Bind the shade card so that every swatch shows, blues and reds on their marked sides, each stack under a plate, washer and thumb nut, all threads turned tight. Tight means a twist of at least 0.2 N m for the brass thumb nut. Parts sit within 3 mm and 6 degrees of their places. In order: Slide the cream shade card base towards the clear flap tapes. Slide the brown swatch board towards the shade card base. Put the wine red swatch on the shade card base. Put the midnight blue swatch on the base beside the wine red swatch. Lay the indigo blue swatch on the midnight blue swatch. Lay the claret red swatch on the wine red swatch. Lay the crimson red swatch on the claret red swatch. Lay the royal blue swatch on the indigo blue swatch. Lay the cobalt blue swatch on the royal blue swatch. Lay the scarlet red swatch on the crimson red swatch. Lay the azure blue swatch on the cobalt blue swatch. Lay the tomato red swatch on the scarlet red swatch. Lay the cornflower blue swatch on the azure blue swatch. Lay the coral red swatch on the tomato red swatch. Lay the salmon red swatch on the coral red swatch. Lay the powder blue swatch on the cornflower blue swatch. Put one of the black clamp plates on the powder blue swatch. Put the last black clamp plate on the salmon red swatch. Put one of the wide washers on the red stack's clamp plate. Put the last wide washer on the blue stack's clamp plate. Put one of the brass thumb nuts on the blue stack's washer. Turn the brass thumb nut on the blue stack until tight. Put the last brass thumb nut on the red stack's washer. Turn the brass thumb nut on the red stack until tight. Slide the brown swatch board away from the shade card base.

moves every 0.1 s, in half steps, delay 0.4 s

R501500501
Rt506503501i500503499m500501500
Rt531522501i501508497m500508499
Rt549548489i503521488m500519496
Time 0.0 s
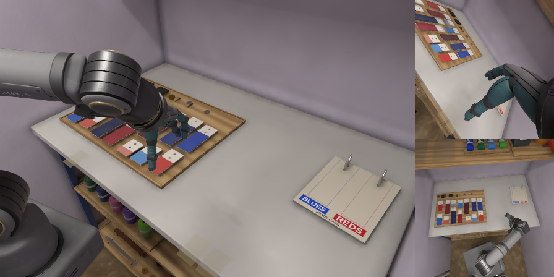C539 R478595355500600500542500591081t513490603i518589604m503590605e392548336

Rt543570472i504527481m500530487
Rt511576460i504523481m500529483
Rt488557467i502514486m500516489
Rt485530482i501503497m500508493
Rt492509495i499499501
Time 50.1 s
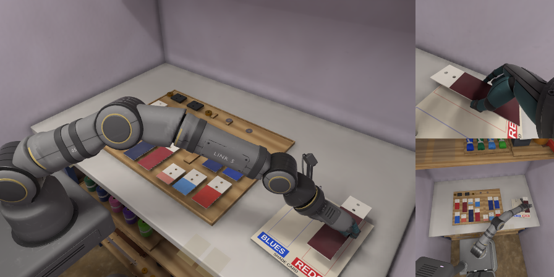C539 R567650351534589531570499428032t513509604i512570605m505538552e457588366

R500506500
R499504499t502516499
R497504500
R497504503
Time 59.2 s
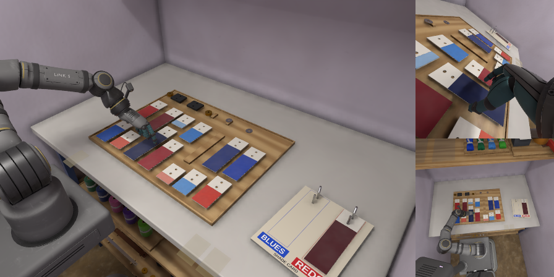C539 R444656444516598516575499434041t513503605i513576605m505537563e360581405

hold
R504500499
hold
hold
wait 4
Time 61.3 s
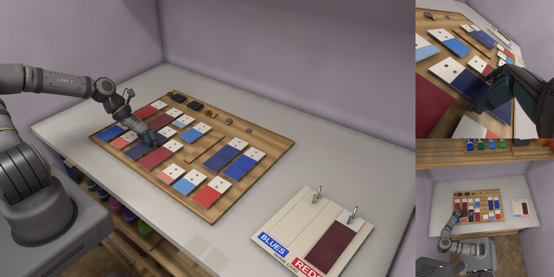C539 R444662444516598516575499434041t513503605i513576605m505537563e361584407

Rt500508500
hold
Rt500502500i500495500
Rt500498500i500498500
Rt501504500i501492500m500500498
Rt501512499i501488499m500500497
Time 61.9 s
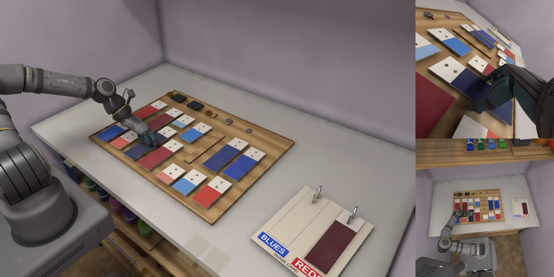C539 R445662444516598516575499434037t513505605i513573605m505537563e361584407

Rt501515499i501486499
Rt501517498i501485498m500500497
Rt500516498m500500497
hold
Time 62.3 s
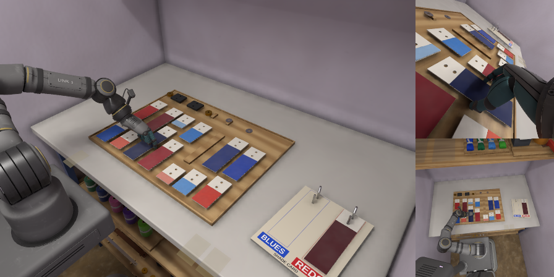C539 R445662444516598516575499434035t513506605i513570605m505537562e361584407

Ri501484498m500500497
hold
hold
R503478497m500500498
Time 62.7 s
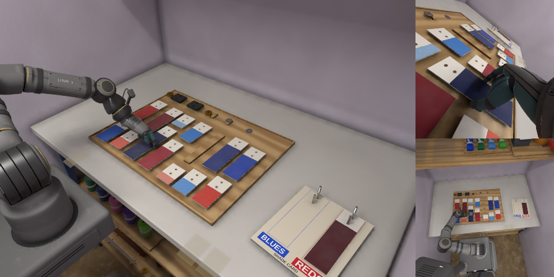C539 R445662444516598516575499434032t513508605i513569605m505537558e361584407

R508454494
R525428483
R547418467m500501498
R575428447501502499500
R599446429
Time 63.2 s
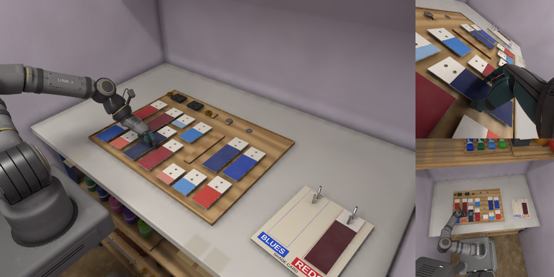C539 R445661444516598516575499434032t512508605i513569605m505537555e361584407

R616470417501504499500
R623486410
R624496409
R624498409501502499500
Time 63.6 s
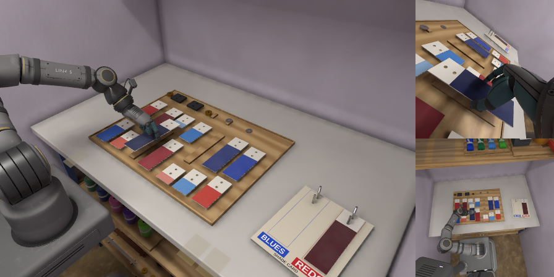C539 R450650440516597516575499434033t512508605i513569605m505538553e363577404

R624498409
R624500409501504499500
R625500410
R625500410
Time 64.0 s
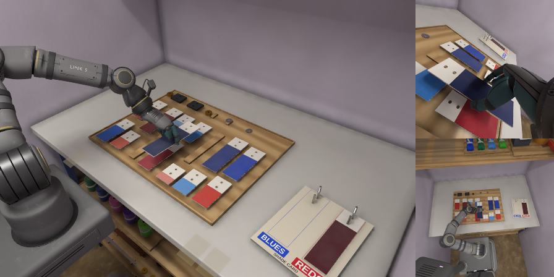C539 R468646427516597516574499433033t512508605i513569605m505538553e373572406

R625498410500502497500
R624498409500502497500
R625498407
R625498407501504499500
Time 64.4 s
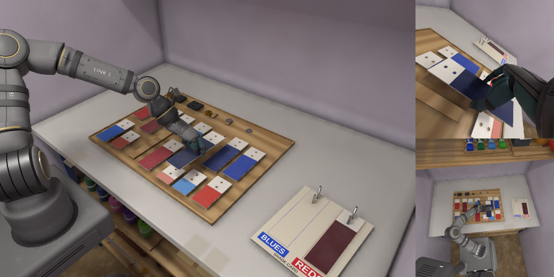C539 R487646413516597517573499432033t512508605i513569605m505538553e389569408

R625500407
R624500409
R624500409501502499500
R623500410501502499500
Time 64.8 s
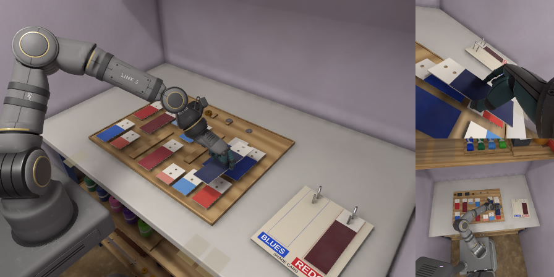C539 R507646399517597516572499431033t512508605i513569605m505538553e407568407

R621500412501502499500
R616502417501502499500
R599506429501502499500
R578510444
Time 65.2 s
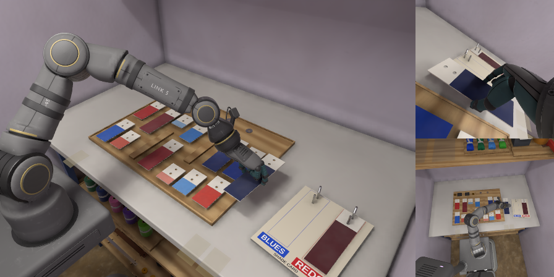C539 R526646385518597517571499430033t512508605i513569605m505538553e426570401

R548514466
R524516484
R508514497
R503512500
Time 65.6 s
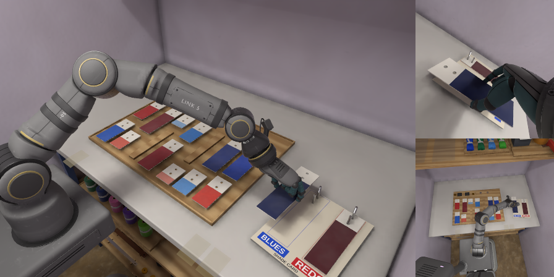C539 R545647372518597517570499429033t512508605i513569605m505538553e442577391

hold
hold
hold
hold
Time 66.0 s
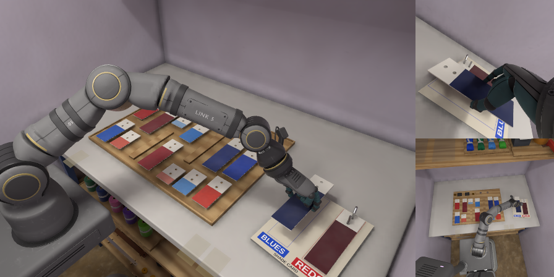C539 R551649368518597517570499429033t512508605i513569605m505538553e448581388

hold
hold
R497500500
hold
hold
R499498501
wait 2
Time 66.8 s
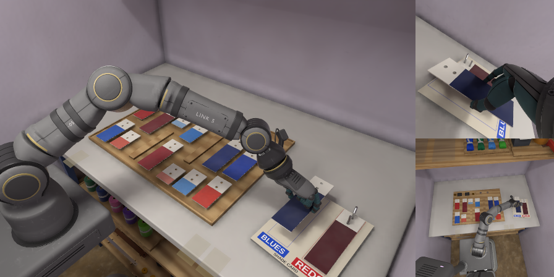C539 R551650368519597517570499429033t512508605i513569605m505538553e448582388

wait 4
R500502500500502500500
R501504501500502497500
R501506501
R501508501
R500508500500500500500
R501510501
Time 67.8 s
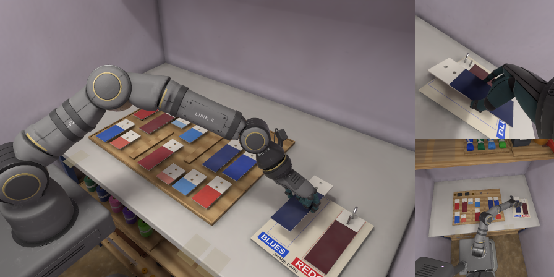C539 R551650368519597517570499429033t512508605i513569605m505538553e448582388

R500508500
R501508499
R499506499
hold
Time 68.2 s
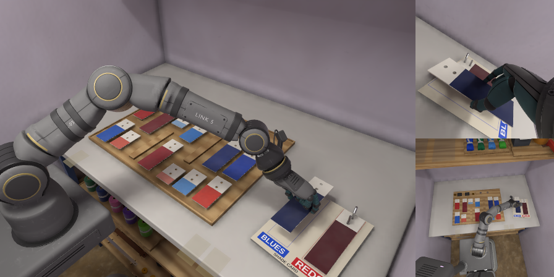C539 R551651368520597517569498428033t512508605i513569605m505538553e448582389

R497504500
R497504503
R499504501
R501504501
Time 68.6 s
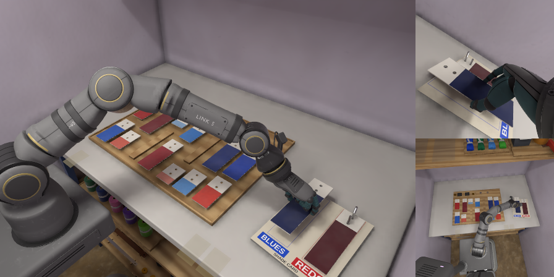C539 R551652368519597517569499428033t512508605i513569605m505538553e448583389

R501504499
R501504499
hold
hold
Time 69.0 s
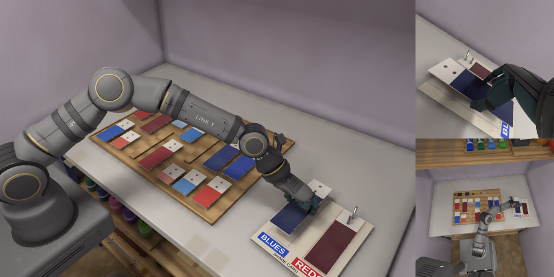C539 R550653368519597517569499428033t512508605i512569605m505538553e448583389

hold
R500504500
R500508500
R500516500
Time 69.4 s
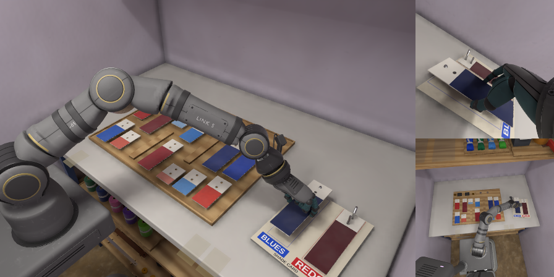C539 R551654368519597517569499428033t512508605i512569605m505538553e448583389

R500524500
R500532500501500499500
R500536500503500497500
R500534500506500494500
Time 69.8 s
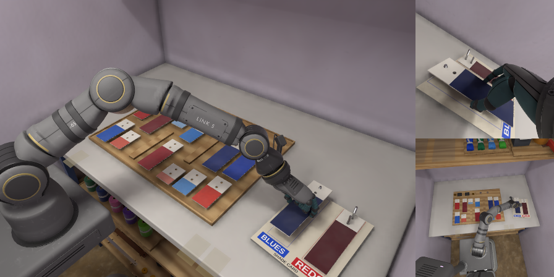C539 R551654368519597517569498428033t512508605i512569605m505538553e448584389

R497528500507500493500
hold
R499508501
hold
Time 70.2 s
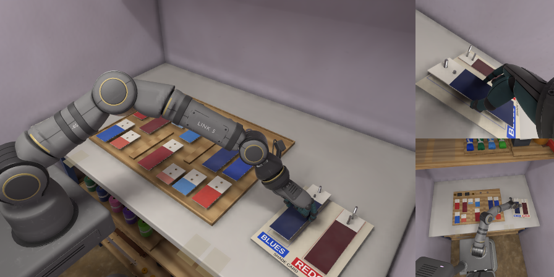C539 R551659368520596517569498428033t512508605i512569605m505538553e449585389

hold
Rt500511499i501488499
Rt500504500i500496500
Rt500499500i500501500
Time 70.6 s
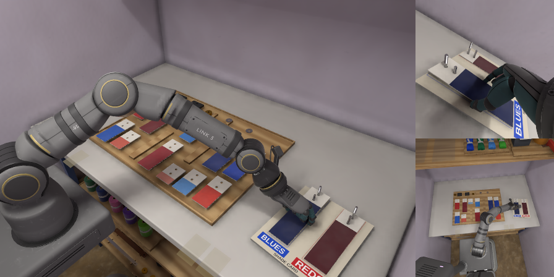C539 R551662368523595520569499428033t513508604i512569605m505538553e450585388

Rt500499500i500501500
Rt500498500i500501500
Rt500497500i500501500
Rt500493500i500505500m500500501
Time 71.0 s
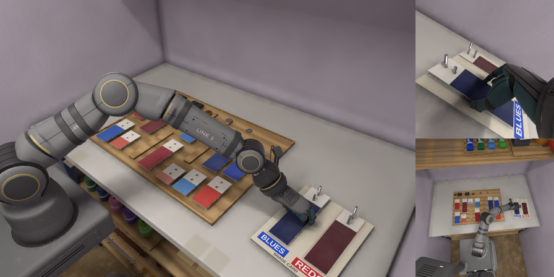C539 R551662368523595521569499428034t513508604i512570605m505538553e450585388

Rt500492500i501506500m500499505
Rt499491500i500504500
Rt499493500m500500505
R500500500t499495499m500500505
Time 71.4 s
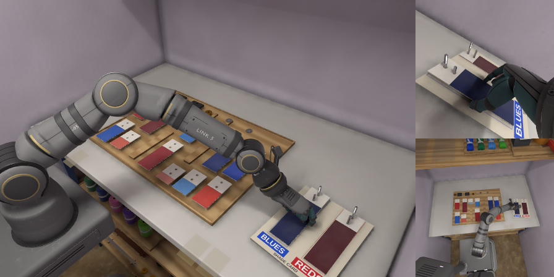C539 R551662368523595521569499428036t513507604i512573605m505538553e450585388

R499484501
R496462507m500499503
R486436520t499501500
R472422537499498501500t500503501m500500501
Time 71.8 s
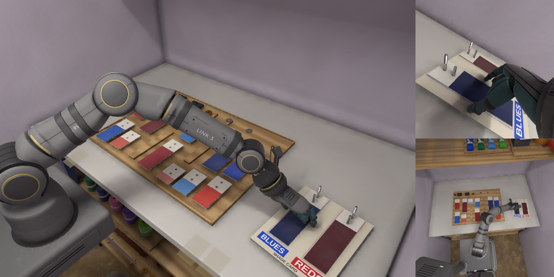C539 R551662368523595521569499428045t513499605i512578605m505537558e450586388

R454428564497496503500t500504501
R437444584497494503500
R424468602496494504500
R417484609
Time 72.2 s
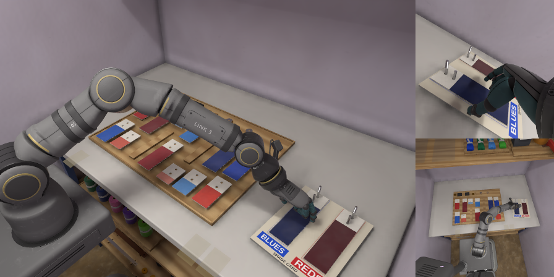C539 R550656369523595520569499428046t512498604i512578605m505536562e448583389

R414494615496496504500
R414498615496496504500
R414500615496494504500
R414500615
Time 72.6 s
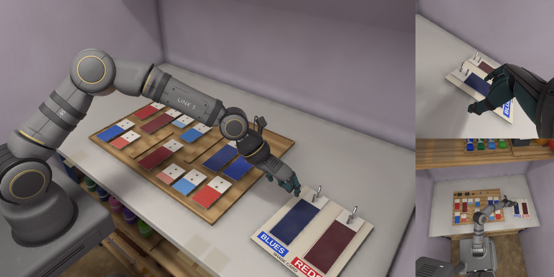C539 R540648382521596519572498430043t513501605i512578605m505537562e438576395

R414502615499494504500
R414504615499494504500
R419514611496494504500
R424524602
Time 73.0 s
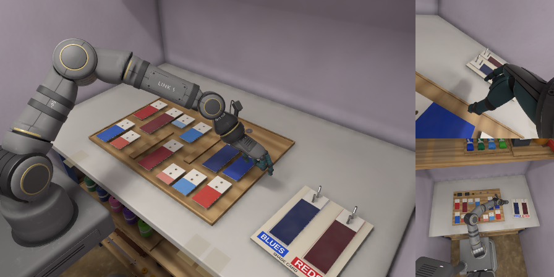C539 R526648400519597518573498432043t513501605i512578605m505537562e425574405

R442538578497496503500
R461544554
R479540527
R490530513
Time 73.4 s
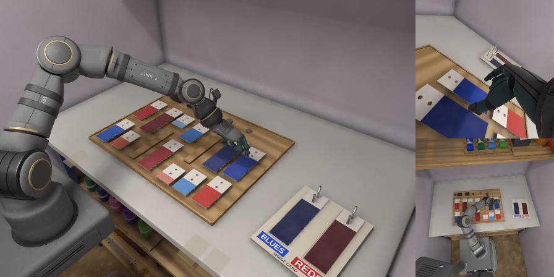C539 R513649418517597517575499434043t513501605i512578605m505537562e413575411

hold
hold
hold
hold
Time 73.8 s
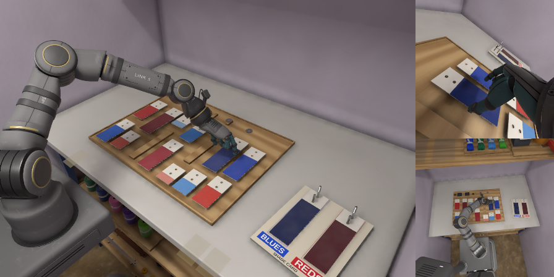C539 R506655426516597517576499435043t513501605i512578605m505537562e407579416

R501500499
hold
hold
R503500497
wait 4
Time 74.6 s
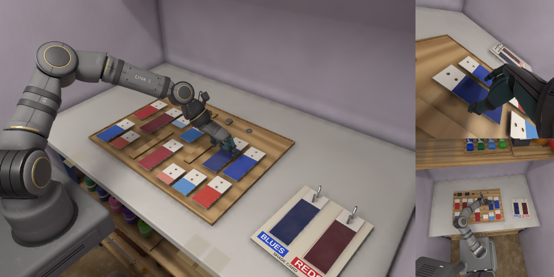C539 R506656427516597517576499435043t513501605i512578605m505537562e407580416

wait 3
R499504501t500499500i500499500
R497508503t500504500i500494500m500500499
R497514503t500501500i500498500m500500501
R499518501t500503500i500497500m500499500
R500522500t500500499i500502500m500500501
R501522499
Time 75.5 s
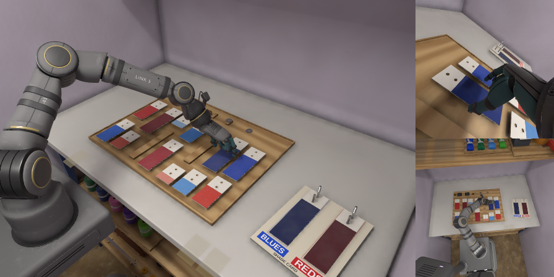C539 R506656426516597517576499435043t513501605i512577605m505537562e408580416

R501520499t500499500
R501514499
hold
R500504500
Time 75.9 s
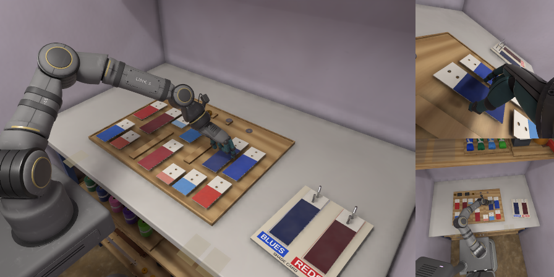C539 R506659427516597517576499435039t513504605i512574605m505536562e408581417

hold
hold
hold
Rt500502500i500498500
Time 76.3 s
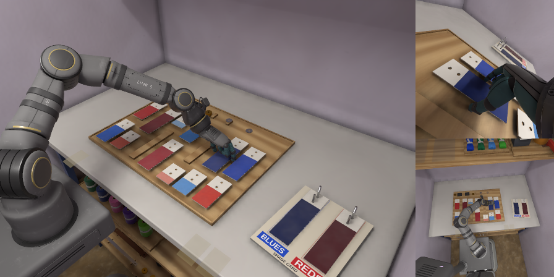C539 R506662427516597517576499435041t513503605i512576605m505537563e408582418

Rt500504500i500496500
Ri500495500
Rt500504500i500495500
Rt500503500i500495500
Rt500499500i501500500
Rt501504500i501495500m500500499
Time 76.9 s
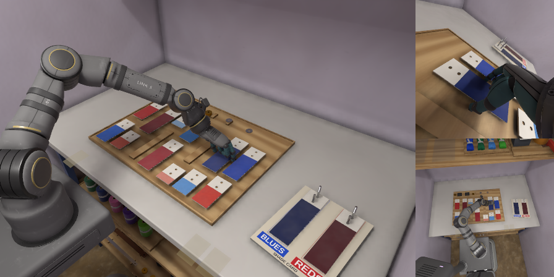C539 R506662427516597517576499435039t513504605i512574605m505537563e408583418

Rt501511499i501489499m500500497
Rt501516499i501485499
Rm500500497
Rt500516498i501484498m500500497
hold
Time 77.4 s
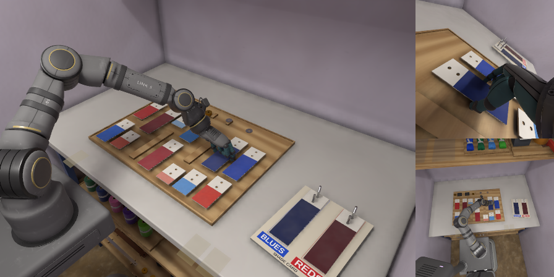C539 R506662427516597517576499435035t513506605i513571605m505537563e408583418

Rm500500497
Ri501484498
hold
R501488499t501516499m500500498
R503470497
R511446489500502500500
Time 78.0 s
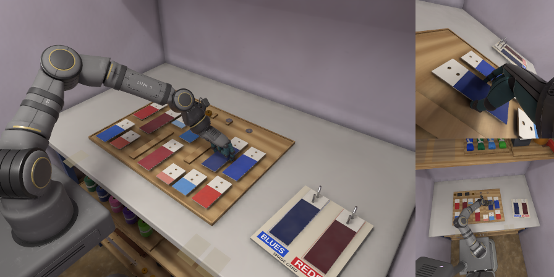C539 R506662427516597517576499435032t513508604i513569605m505537557e408583418

R521428476m500500498
R537424455500504500500
R553432432500504500500
R569452413501506499500
R580472399
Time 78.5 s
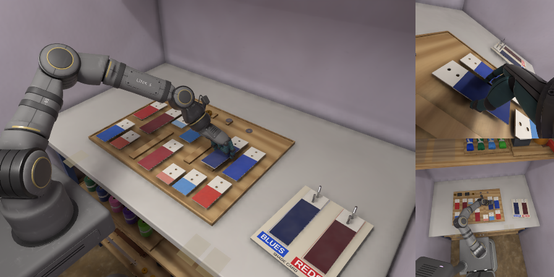C539 R506659427516597517576499435033t513508605i512569605m505537555e408581417

R587488392501506499500
R589496388
R589498388501506499500
R589498388
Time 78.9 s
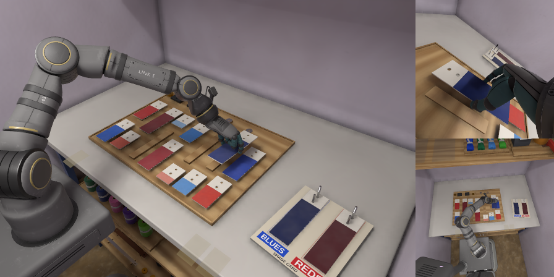C539 R513648418516597516575499434033t513508605i512569605m505537553e412575412

R589498388501506499500
R589500388
R587502389501504499500
R583502394503504497500
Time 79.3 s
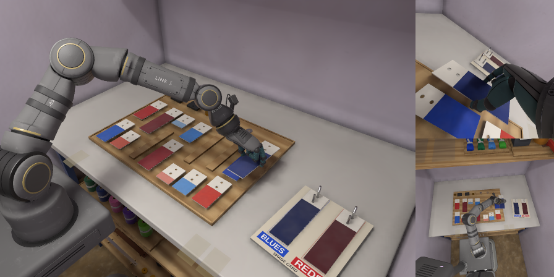C539 R527646401517597517573499432033t513508605i512569605m505537553e424574406

R573504406
R560506422
R542510446500502497500
R525512469
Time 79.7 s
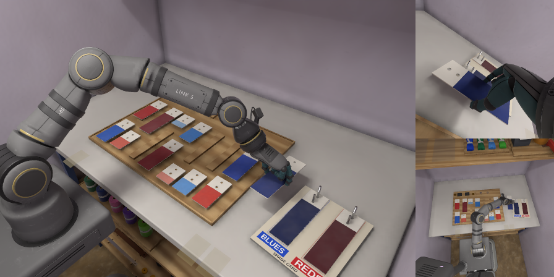C539 R541646384517597517571499430033t513508605i512569605m505537553e438577397

R510514487
R503512497
R500510500
hold
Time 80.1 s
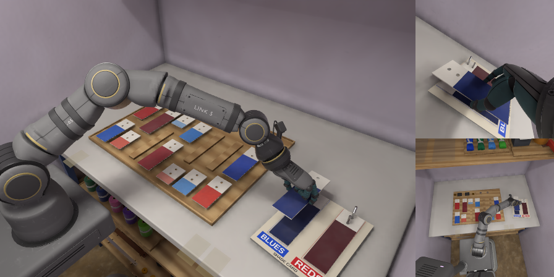C539 R551647371518597517570499429033t513508605i512569605m505537553e447581389

hold
hold
hold
hold
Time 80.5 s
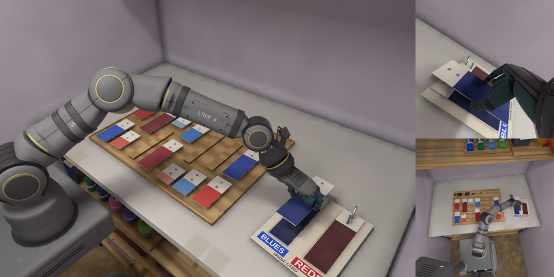C539 R552649369519597517570499428033t513508605i512569605m505537553e449583388

hold
R499498501
hold
hold
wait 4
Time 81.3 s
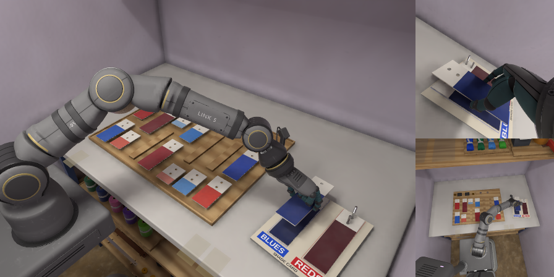C539 R552650369519597517570499428033t513508605i512569605m505537553e448583388

hold
R500502500
R499504501501498499500
R499506501
R499508501
R500508500
R501510501
R500508500
R501506499
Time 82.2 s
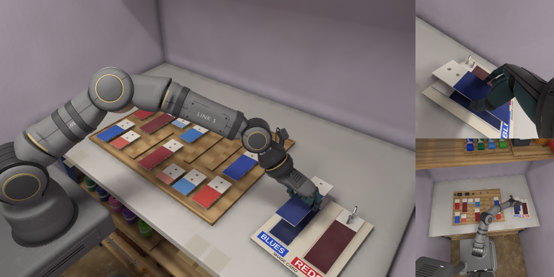C539 R552651369520596518570499429033t513508605i512569605m505537553e448583388

R499504499
R499504499
R497504503
R499504504
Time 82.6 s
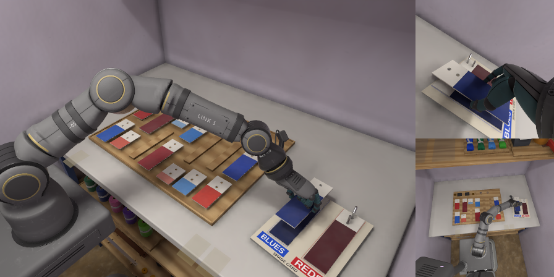C539 R552652369520596518570499429033t513508605i512569605m505537553e449583388

R500504503
R500504500
R501504499
R501504499
